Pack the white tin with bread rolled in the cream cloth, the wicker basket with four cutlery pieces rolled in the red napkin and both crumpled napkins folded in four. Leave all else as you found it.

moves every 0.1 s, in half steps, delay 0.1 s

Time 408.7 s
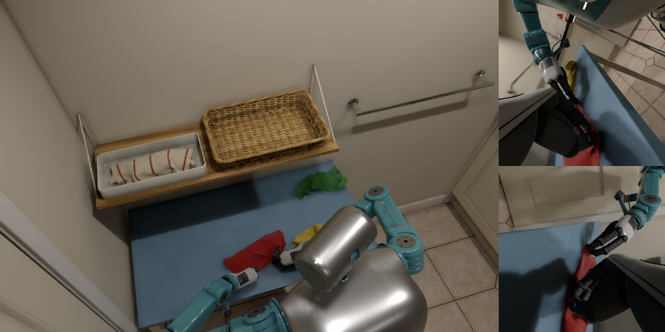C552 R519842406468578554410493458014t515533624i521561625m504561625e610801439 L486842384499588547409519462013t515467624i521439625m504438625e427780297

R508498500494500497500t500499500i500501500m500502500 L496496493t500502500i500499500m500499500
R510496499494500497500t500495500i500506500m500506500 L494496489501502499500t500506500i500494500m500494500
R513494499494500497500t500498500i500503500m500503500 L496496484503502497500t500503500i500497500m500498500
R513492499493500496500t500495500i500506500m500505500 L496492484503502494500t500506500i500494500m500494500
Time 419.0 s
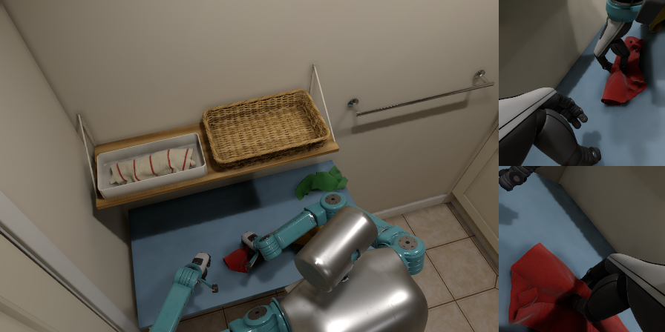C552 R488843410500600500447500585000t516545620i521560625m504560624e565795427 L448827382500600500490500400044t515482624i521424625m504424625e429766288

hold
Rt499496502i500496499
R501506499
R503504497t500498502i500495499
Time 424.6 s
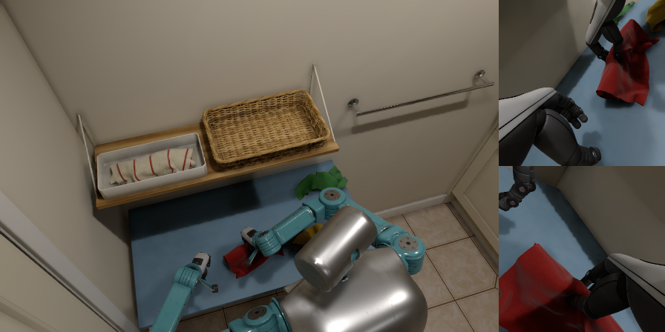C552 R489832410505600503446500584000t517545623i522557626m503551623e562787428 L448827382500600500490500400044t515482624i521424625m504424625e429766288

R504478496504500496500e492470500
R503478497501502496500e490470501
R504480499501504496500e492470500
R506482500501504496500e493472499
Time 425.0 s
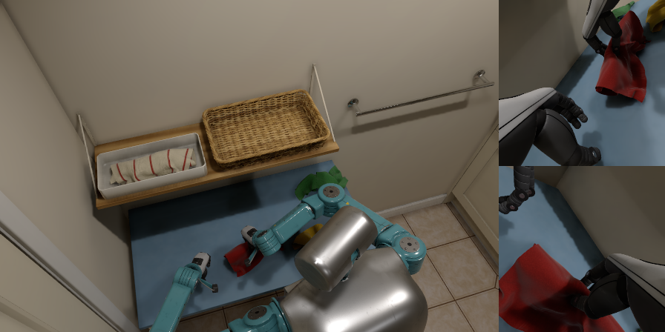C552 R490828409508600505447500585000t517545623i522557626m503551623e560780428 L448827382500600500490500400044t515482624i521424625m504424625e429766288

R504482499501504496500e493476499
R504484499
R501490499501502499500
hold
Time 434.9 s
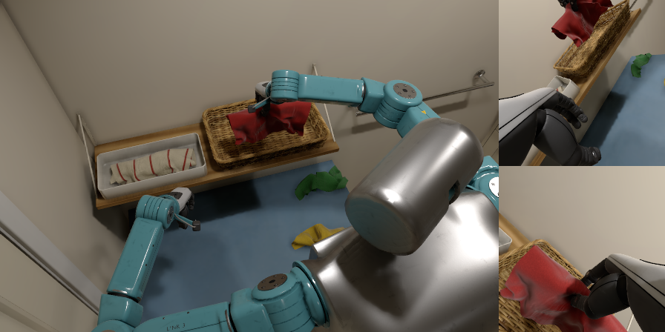C552 R503698455498600506473493596000t517545623i522557626m503551623e582664420 L448727382500600500490500400044t515482624i521424625m504424625e434682287

R490510552499500499500e477496488 Le500500500
R490516549e472500486
R490524544499500499500e475506483
R491520537e475500486
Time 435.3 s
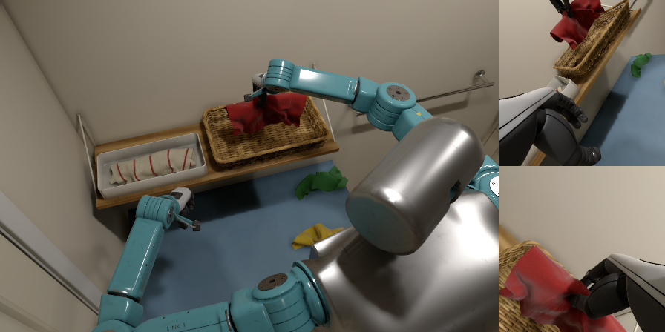C552 R501701466499600505473495596000t517545623i522557626m503551623e577664417 L448727382500600500490500400044t515482624i521424625m504424625e434682287

R494522525497500500500e478502486
R497520517e485502490
R497520508497500500500e492504491
R500520506
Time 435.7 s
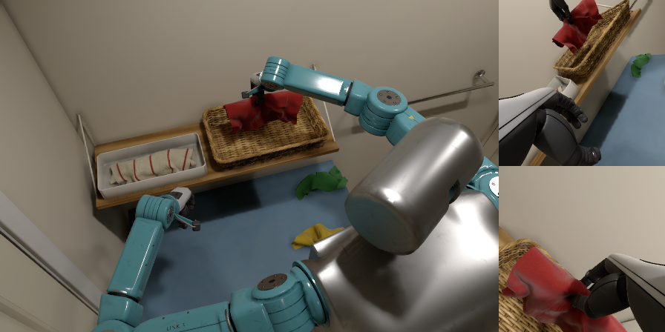C552 R500706471499600503473497596000t517545623i522557626m503551623e573664415 L448727382500600500490500400044t515482624i521424625m504424625e434682287

R500522503497500500500
R501522501
R500520500497500500500
R501520501
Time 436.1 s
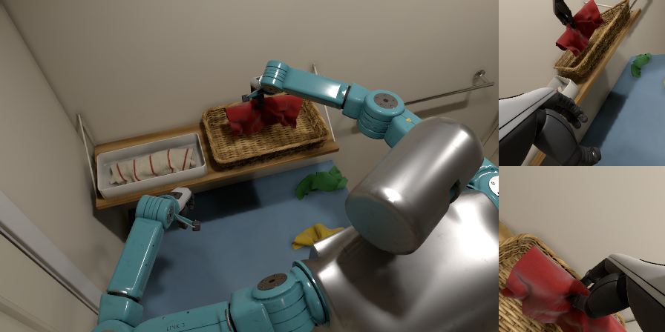C552 R500710472499600501473498596000t517545623i522557626m503550623e573667414 L448727382500600500490500400044t515482624i521424625m504424625e434682287

R500514500499500499500
R500504500
hold
hold
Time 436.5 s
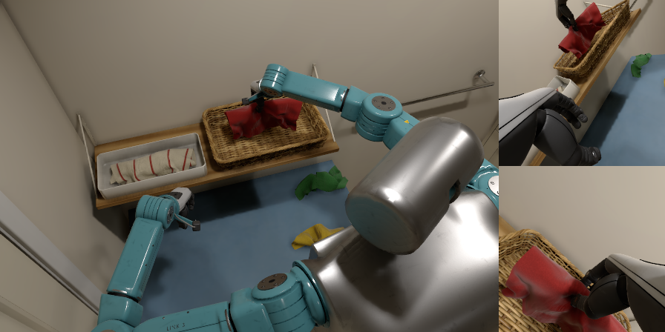C552 R500713472500600500473500596000t517545623i522557626m503550623e572668414 L448727382500600500490500400044t515482624i521424625m504424625e434682287

hold
R500500503500496500500
R499504504500492500500
R499506504500490500500
R500506503500490500500
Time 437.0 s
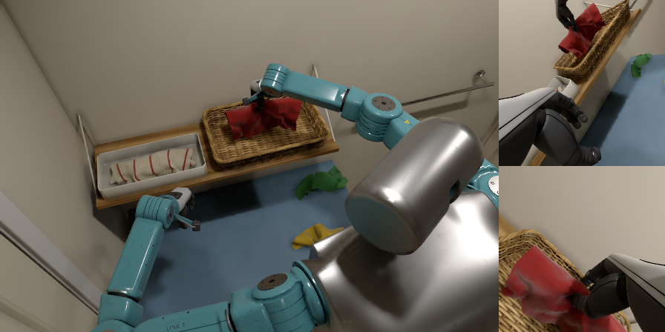C552 R500714472500600500470500595000t517545623i522557626m503550623e572668414 L448727382500600500490500400044t515482624i521424625m504424625e434682287

R500508503499492501500
R499510501499492501500
R500510500500492500500
R500510500
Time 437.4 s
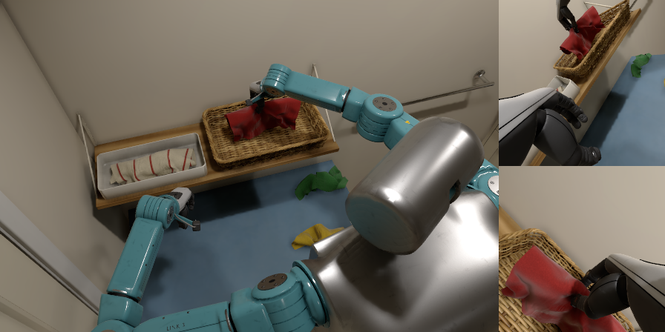C552 R500716473500600500464500593000t517545623i522557626m503550623e573670415 L448727382500600500490500400044t515482624i521424625m504424625e434682287

R501512499499498499500
R501514496
R501514493496500499500
R503516492493500499500
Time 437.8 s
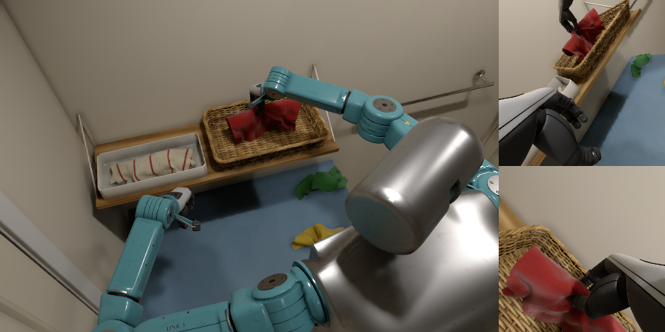C552 R500719472500600499462501593000t517545623i522557626m503550623e573671415 L448727382500600500490500400044t515482624i521424625m504424625e434682287

R503518486492500497500
R504518482490500496500
R506518477490500496500
R509518477489500494500
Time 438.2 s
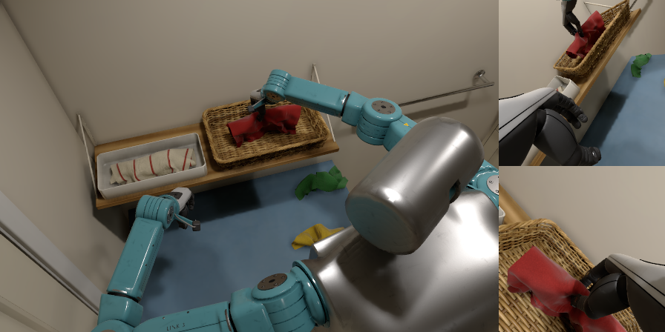C552 R501722469503600493462508592000t517545623i522557626m503550623e573673415 L448727382500600500490500400044t515482624i521424625m504424625e434682287

R509516477489500494500
R506514477489500494500
R506514480490500496500
R504514482490500496500
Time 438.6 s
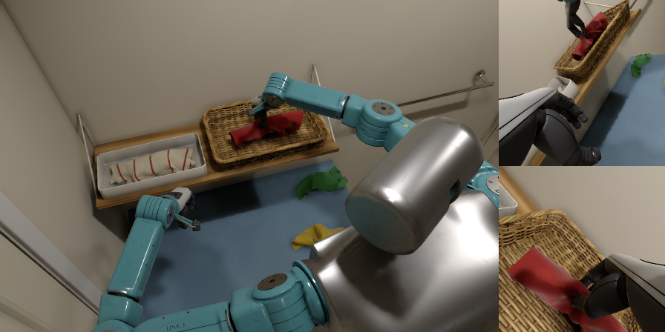C552 R502726464507599485463516591000t517545623i522557626m503550623e573674414 L448727382500600500490500400044t515482624i521424625m504424625e434682287

R504512484492500497500
R503510486492500497500
R506508489492500497500
R504508487493500499500
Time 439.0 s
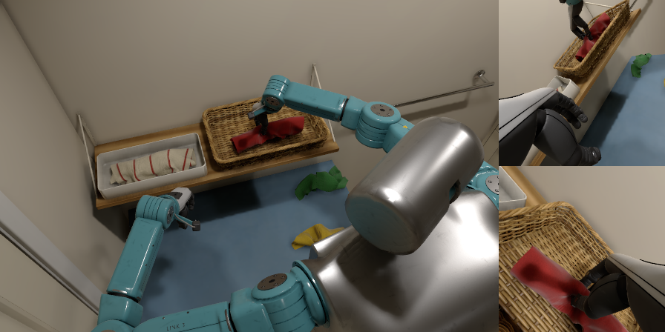C552 R503729461509597479463523590000t517545623i522557626m503550623e573675414 L448727382500600500490500400044t515482624i521424625m504424625e434682287

R503508489494500497500
R504506490494500497500
R501502493
hold
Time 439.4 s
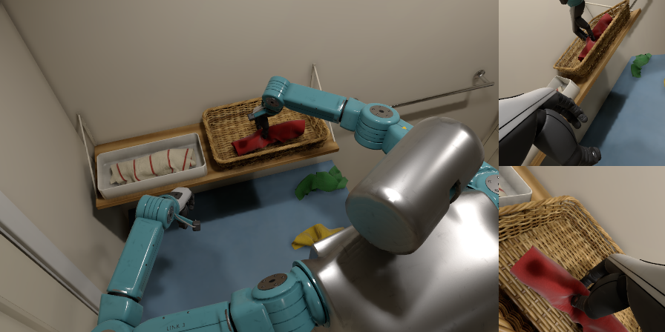C552 R504730458510596475463527589000t517545623i522557626m503550623e573676414 L448727382500600500490500400044t515482624i521424625m504424625e434682287

R500500500
hold
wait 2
R501500499499500499500
R501502496
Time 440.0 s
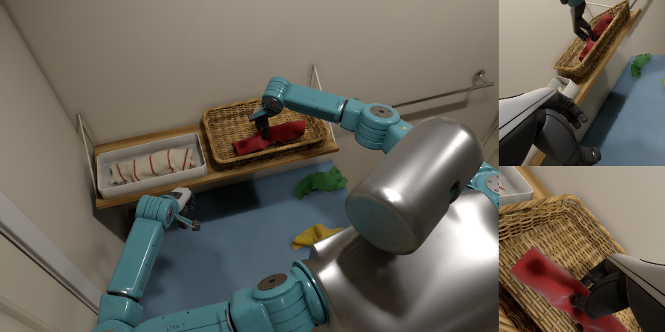C552 R504731458511596474464528589000t517545623i522557626m503550623e573676414 L448727382500600500490500400044t515482624i521424625m504424625e434682287

R501504496496500499500
R503506494
R501508493496500499500
R503510494496500499500
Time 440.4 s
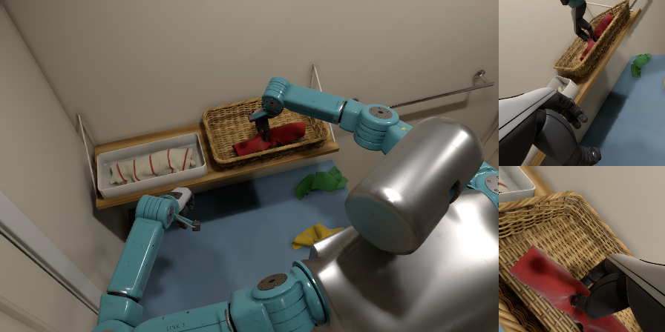C552 R505732457512595472464530588000t517545623i522557626m503550623e572676413 L448727382500600500490500400044t515482624i521424625m504424625e434682287

R503508494496500499500
R503508494496500499500
R501510496496500499500
R500510494m502492496
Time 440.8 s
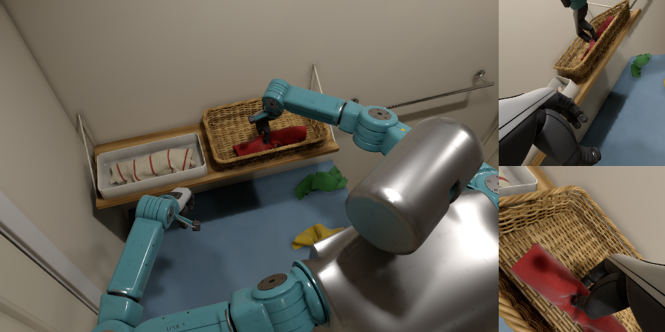C552 R505734456513594469464534587000t517545623i522557626m503550623e571677413 L448727382500600500490500400044t515482624i521424625m504424625e434682287

R500510494497500497500
R501510496
R500508497497500500500
R500500500500500500500
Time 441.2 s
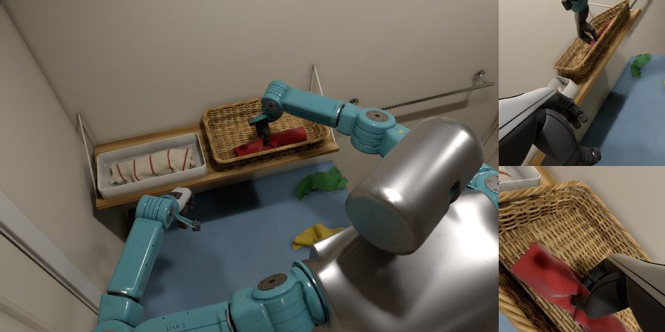C552 R505735455513594468464535587000t517545623i522557626m505551623e570678412 L448727382500600500490500400044t515482624i521424625m504424625e434682287

hold
R500500500
hold
hold
hold
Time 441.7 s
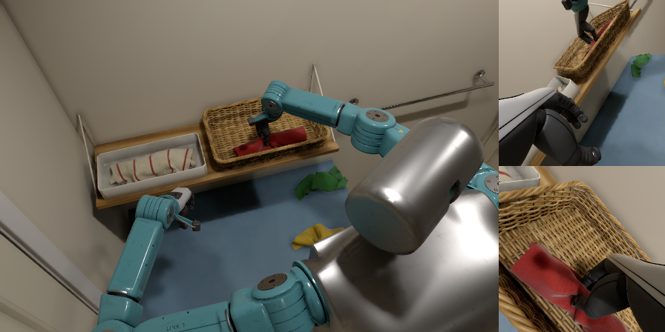C552 R505735455514594468464535587000t517545623i522557626m505551624e570678412 L448727382500600500490500400044t515482624i521424625m504424625e434682287

hold
R500500500497500500500t502527485i497476488m500493496
Rt500514494i498485494m500498499
R500500500500500500500t498496500i499498498m500506501
Rt498491502i499501499m500508502
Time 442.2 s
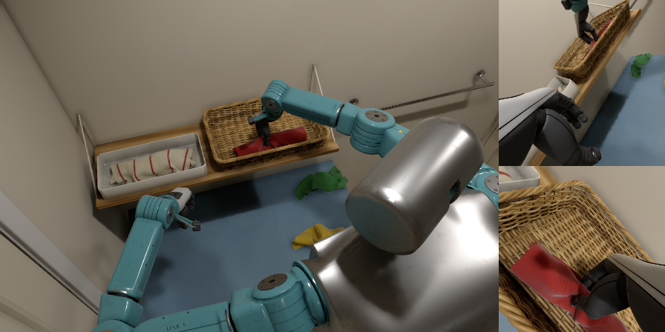C552 R505735455514593467464536586000t517545623i522557626m504551624e570677411 L448727382500600500490500400044t515482624i521424625m504424625e434682287

Rt498489502m500508502
Ri499501500
Rt500495500i500503500m500504500
R499500501t500498500m500501500
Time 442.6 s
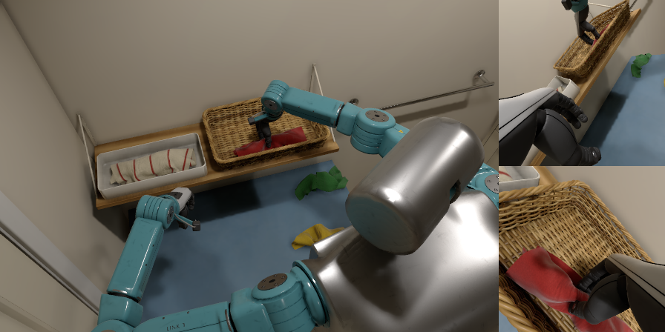C552 R505735455514593467465536586010t515534625i521558625m504560626e570677412 L448727382500600500490500400044t515482624i521424625m504424625e434682287

hold
hold
Rt500498500i500503500m500502500
hold
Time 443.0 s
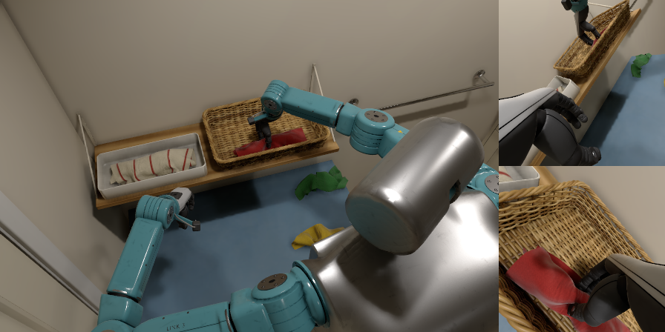C552 R505735455514593467464536586013t515532624i521561625m504561626e569677411 L448727382500600500490500400044t515482624i521424625m504424625e434682287

hold
hold
R500498500t500497500i500503500m500503500
R500498503
